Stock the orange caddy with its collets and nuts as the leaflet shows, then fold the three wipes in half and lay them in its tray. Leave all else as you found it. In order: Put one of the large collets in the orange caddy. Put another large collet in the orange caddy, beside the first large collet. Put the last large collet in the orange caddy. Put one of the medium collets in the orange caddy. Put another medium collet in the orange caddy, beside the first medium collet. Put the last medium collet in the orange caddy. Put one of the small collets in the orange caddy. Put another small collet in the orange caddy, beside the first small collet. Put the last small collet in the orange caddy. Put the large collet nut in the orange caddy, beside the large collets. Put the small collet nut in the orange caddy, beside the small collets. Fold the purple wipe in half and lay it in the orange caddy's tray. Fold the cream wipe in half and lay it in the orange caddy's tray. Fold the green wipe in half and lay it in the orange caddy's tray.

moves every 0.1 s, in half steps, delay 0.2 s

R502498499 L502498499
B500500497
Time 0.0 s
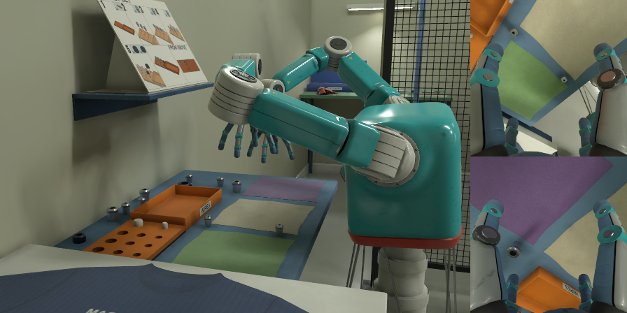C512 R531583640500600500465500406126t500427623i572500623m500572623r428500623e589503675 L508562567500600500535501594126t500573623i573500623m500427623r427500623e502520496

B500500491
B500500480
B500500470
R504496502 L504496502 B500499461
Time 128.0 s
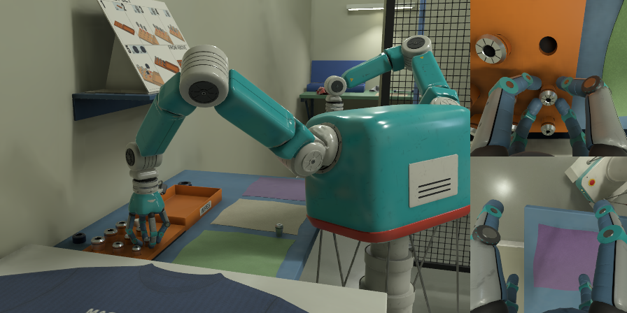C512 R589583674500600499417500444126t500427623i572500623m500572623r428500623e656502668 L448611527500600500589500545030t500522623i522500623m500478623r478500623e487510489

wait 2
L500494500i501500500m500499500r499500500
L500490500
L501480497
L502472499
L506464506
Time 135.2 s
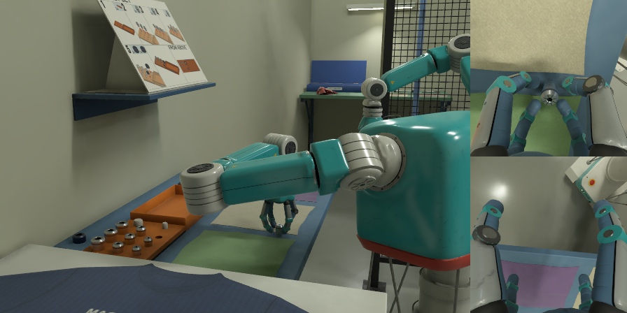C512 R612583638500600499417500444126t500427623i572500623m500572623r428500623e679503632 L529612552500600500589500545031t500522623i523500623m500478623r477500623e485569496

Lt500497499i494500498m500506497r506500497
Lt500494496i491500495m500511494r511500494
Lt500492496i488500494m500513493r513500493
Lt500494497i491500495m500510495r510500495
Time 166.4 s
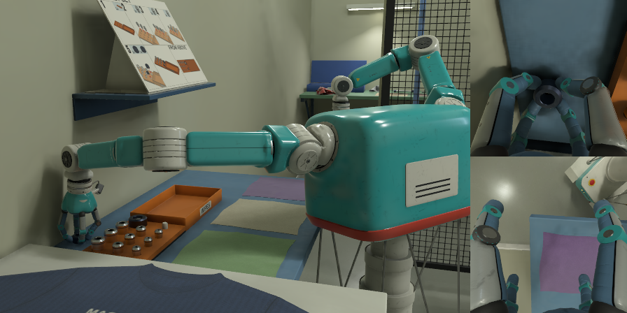C512 R594583675500600499414500448126t500427623i572500623m500572623r428500623e661502666 L400615545490599503589507545028t500521623i521500623m500479623r480500623e464549503

L502470499
L502460499
L504452500t500490496i485500494m501514494r512500495
L519450500t500489495i484500493m501516493r514500494
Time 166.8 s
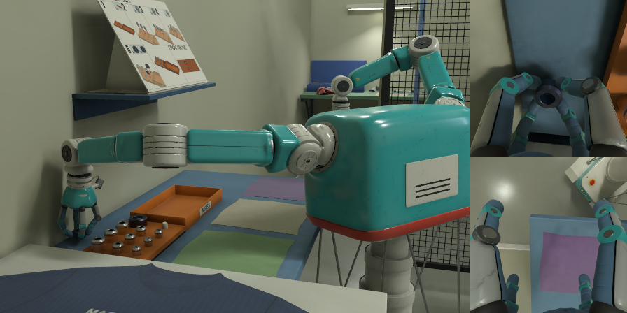C512 R594583675500600499414500448126t500427623i572500623m500572623r428500623e661502666 L400609545490599503589507545028t500521623i521500623m500479623r480500623e465546503

L535454504t500488495i482500492m501517492r515500493
L553468509m501517492
L568486514m501517492
L575496514m501517492
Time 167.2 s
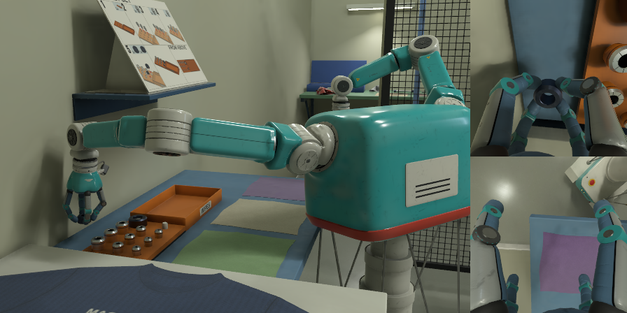C512 R594583675500600499414500448126t500427623i572500623m500572623r428500623e661502666 L407601546490599503589508545028t500520623i521500623m500479623r480500623e468536499

L576498515m501517493
L575498514m501517493
L577498513m501517493e528452496
L576496515m501517492
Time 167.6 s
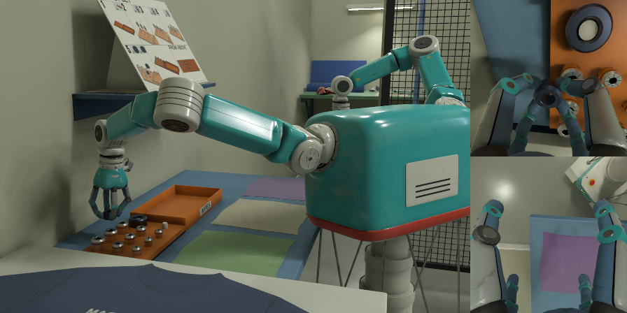C512 R594583675500600499414500448126t500427623i572500623m500572623r428500623e661502666 L422601549490599503589508546028t500520623i521500623m500479623r480500623e473525498

L576496515m501517492
L570498513m501517492
L566500510m501517492
L558502508m501517492
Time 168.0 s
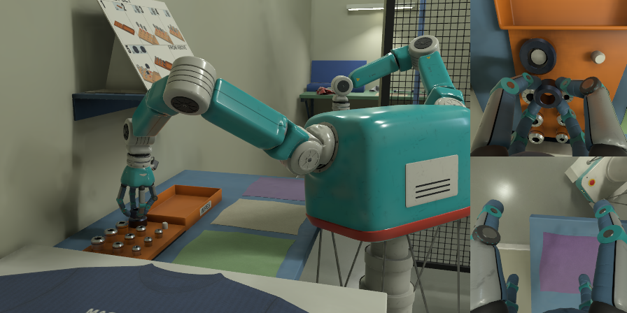C512 R594583675500600499414500448126t500427623i572500623m500572623r428500623e661503666 L438601552490599503589508546028t500520623i521500623m500479623r480500623e479515497

L548504505m502517492
L537504505m502517492
L528504503m502517492
L520502502m502517492
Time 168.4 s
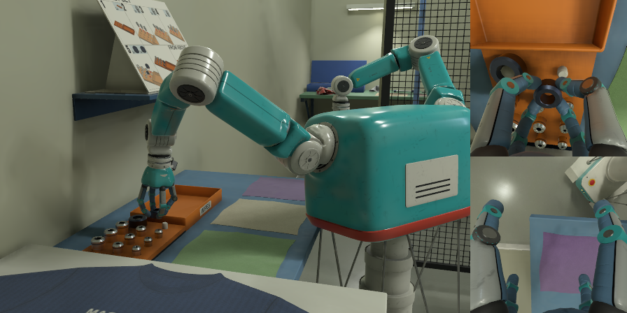C512 R594583675500600499414500448126t500427623i572500623m500572623r428500623e661503666 L451602554490599503589508546028t500520623i521500623m500479623r480500623e483510497

L512500500m502517492
L506498498500502500500m502517492
Lm502517492
L500496500m502517492
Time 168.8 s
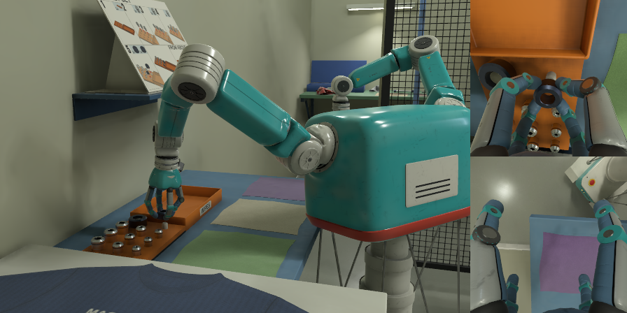C512 R594583675500600499414500448126t500427623i572500623m500572623r428500623e661503666 L453603554490599503589507546028t500520623i521500623m500479623r480500623e483509498

L500496500m502517492
Lm502517492
L502498499m502517492
L500500500501500497500m502517492
L501502502m502517492
L500504504502500496500m502517492
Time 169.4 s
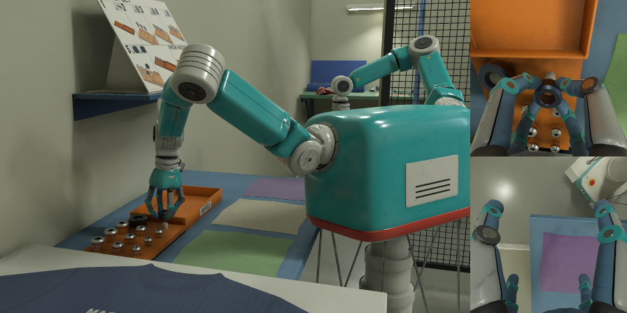C512 R594583675500600499414500448126t500427623i572500623m500572623r428500623e661503666 L454603554490599503589507545028t500520623i521500623m500479623r480500623e483509498

L502504503501500494500m502517492
L502504503m502517492
L499506503m502517492
L501506502m502517492
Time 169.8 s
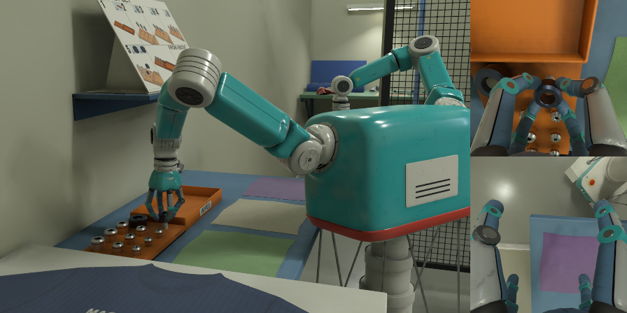C512 R594583675500600499414500448126t500427623i572500623m500572623r428500623e661503666 L454605555494600504589504545028t500520623i521500623m500479623r480500623e481512498

L502506499m502517492
L502508499m502517492
L500508500m502517492
L500506500m502517492
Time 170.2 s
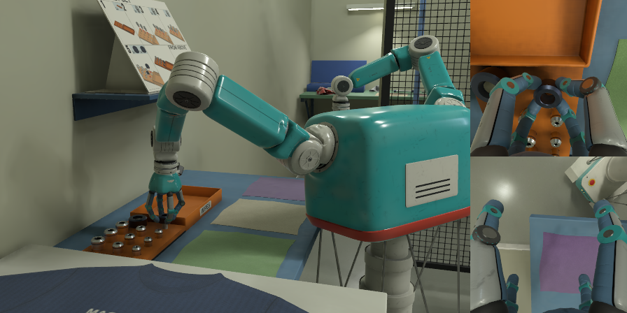C512 R595583675500600499414500448126t500427623i572500623m500572623r428500623e661503666 L454607556494600504589504545028t500520623i521500623m500479623r480500623e480514498

L502506499m502517492
L502496499m502517492
L500490500m502517492
Lm502517492
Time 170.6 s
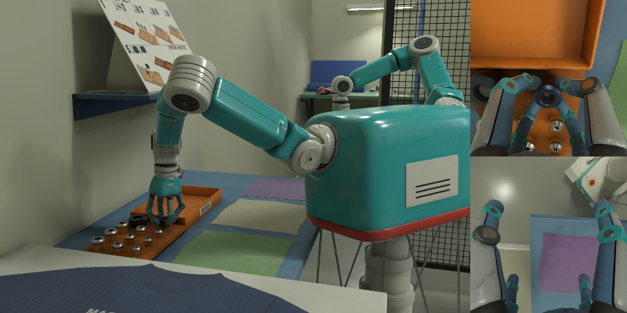C512 R594583675500600499414500448126t500427623i572500623m500572623r428500623e661503666 L454608556494600504589504545027t500520623i521500623m500479623r480500623e479515498

Lm502517492
Lm503517492
Lm503517492
Lt500488494m503517492
L501498497m503517492
Lm503517492
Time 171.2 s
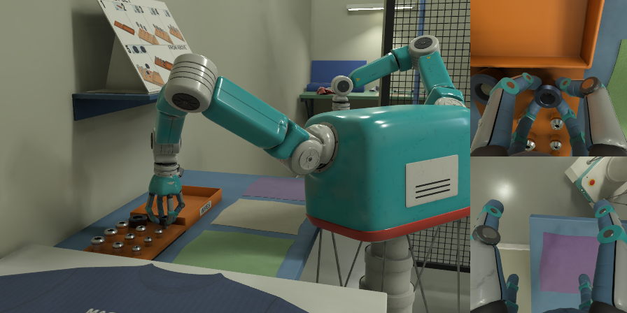C512 R594583675500600499414500448126t500427623i572500623m500572623r428500623e661503666 L454608556494600504589504545027t500520623i521500623m500479623r480500623e479514498

L502500499m503517492
L502502499m503517492
L501504497m503517492
L501504497m503517492
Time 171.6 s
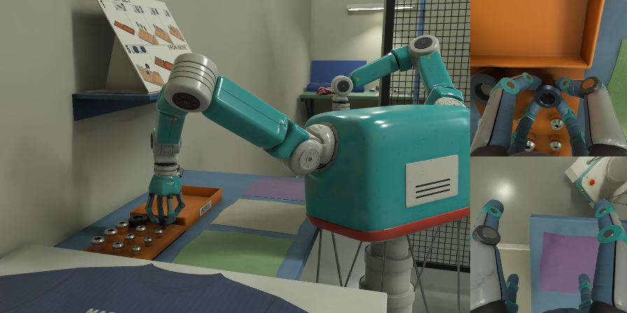C512 R594583675500600499414500448126t500427623i572500623m500572623r428500623e661503666 L454608556494600504589504545027t500520623i521500623m500479623r480500623e479514498

L502504499m503517492
L502504499m503517492
L500504500m503517492
L500502500m503517492
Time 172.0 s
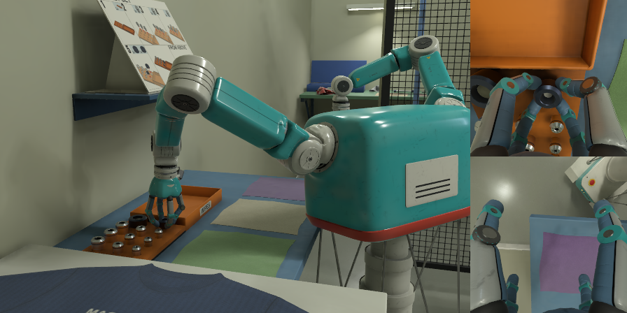C512 R594583675500600499414500448126t500427623i572500623m500572623r428500623e661503666 L454609555494600504589504545027t500520623i521500623m500479623r480500623e479515498

L502502499m503517492
Lm503517492
Lm503517492
Lm503517492
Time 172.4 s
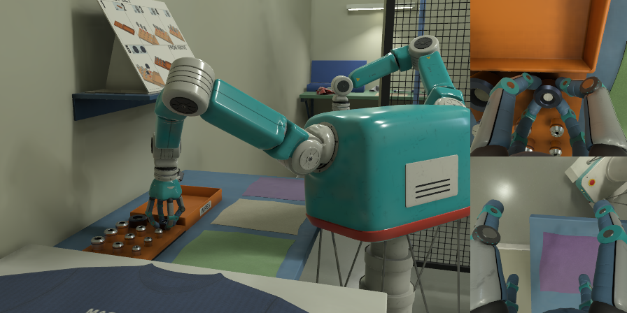C512 R594583675500600499414500448126t500427623i572500623m500572623r428500623e661503666 L454611556494600504589504545027t500520623i521500623m500479623r480500623e478516498

Lm503517492
Lm503517492
Lt500493497i489500496m502511496r509500497
Lt500499499i498500499m500502499r502500499
Lt500501500i501500500m500499500r499500500
Lt500502500i502500500m500498500r498500500
Lt500503500i503500500m500497500r497500500
L499498498
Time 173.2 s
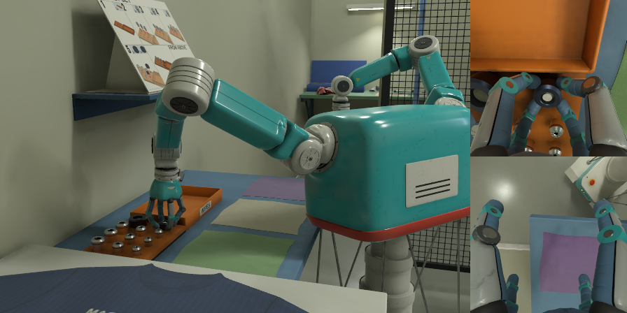C512 R594583675500600499414500448126t500427623i572500623m500572623r428500623e661503666 L454611556494600504589504545031t500522623i523500624m500478623r478500623e478516498

Lm500498500r498500500
Lt500501500r498500500
Lt500501500m500499500
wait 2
L502494499
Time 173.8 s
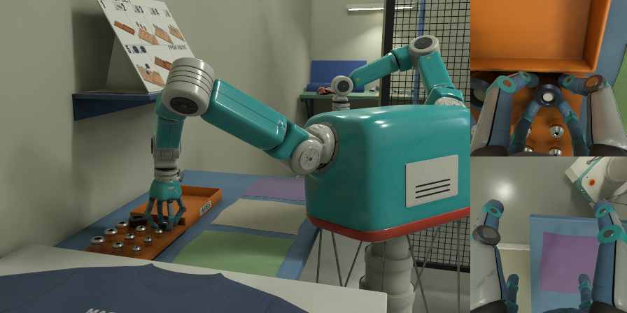C512 R594583675500600499414500448126t500427623i572500623m500572623r428500623e661503666 L454611555494600504589504545037t500525623i525500624m500475623r475500623e478516498

L502488499
L500480500
L500472500
L504462502
L510456505502498499500
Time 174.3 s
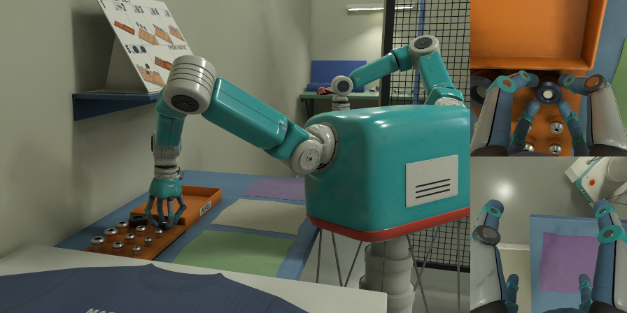C512 R594583675500600499414500448126t500427623i572500623m500572623r428500623e661503666 L454609555494600504589504545037t500525623i525500624m500474623r475500623e479515498

L526462519502496499500
L542474533499492498500
L555482541499488498500
L558486543499482498500
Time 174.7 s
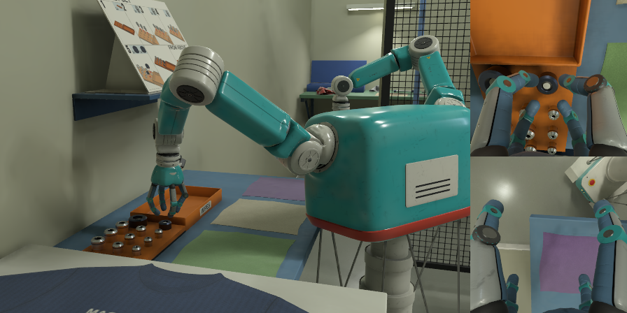C512 R595583675500600499414500448126t500427623i572500623m500572623r428500623e661503666 L457601558494600504589503546038t500525623i525500624m500474623r475500623e482510497

L556486543498478497500
L550488537500478496500
L541488531501480497500
L531490523501482497500e441658504
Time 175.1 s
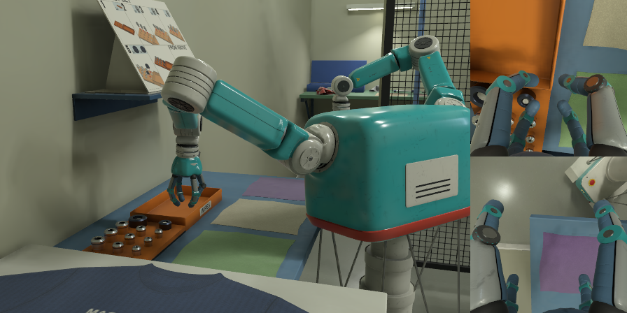C512 R595583675500600499414500448126t500427623i572500623m500572623r428500623e661503666 L470597568496600502581502559038t500525623i525500624m500474623r475500623e474521499

L523492518501482497500
L526492519499484498500
L531490523499484498500
L533492526498478497500
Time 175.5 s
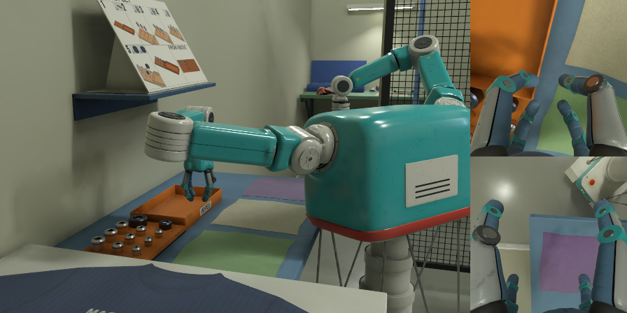C512 R594583675500600499414500448126t500427623i572500623m500572623r428500623e661503666 L477596573497600502572501569038t500525623i525500624m500474623r475500623e465545502

L532492525498474497500
L530492521499478498500
L523492514499482498500
L514494508499486498500
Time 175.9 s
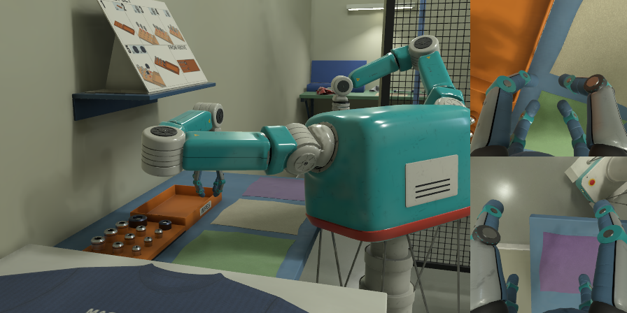C512 R594583675500600499414500448126t500427623i572500623m500572623r428500623e661503666 L483595578499600500561501579038t500525623i525500624m500474623r475500623e462552510

L508496505501492497500
hold
hold
Li501500500r499500500
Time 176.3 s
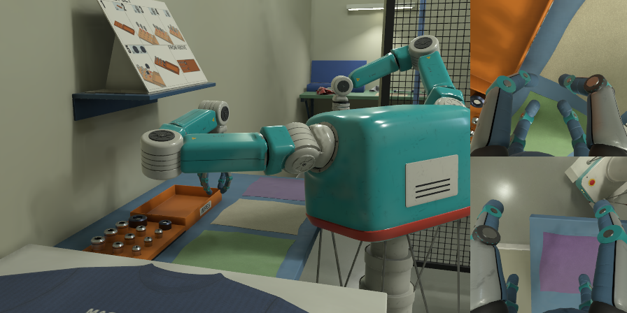C512 R594583675500600499414500448126t500427623i572500623m500572623r428500623e661503666 L487594581500600500553500585038t500525623i525500624m500474623r475500623e461554515

Lt500506502i509500502m500494502r491500503
Lt500520505i525500504m500480504r472500504
Lt500535503i555500494m500465502r452500498
Lt500539498i559500485m500462498r445500487
Li544500483m500471496r461500486
